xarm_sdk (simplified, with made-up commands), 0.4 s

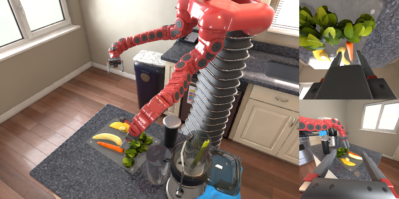R 637 -65 270, 10 99 -7, 99 -10 -3, 80. L 672 404 93, 37 -29 -88, 61 79 0, 46. Camera 730 1139 983, -20 -75 -63, -97 26 0
right.set_servo_cartesian([636.7, -65.0, 270.4, -156.5, -85.5, 60.9])
right.set_gripper_position(850)
left.set_servo_cartesian([671.6, 404.2, 92.9, -179.8, 28.0, 142.4])
left.set_gripper_position(486)

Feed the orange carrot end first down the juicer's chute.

right.set_servo_cartesian([636.8, -65.2, 270.3, -157.0, -85.6, 61.3])
left.set_servo_cartesian([675.9, 402.5, 82.2, -179.8, 28.0, 142.4])
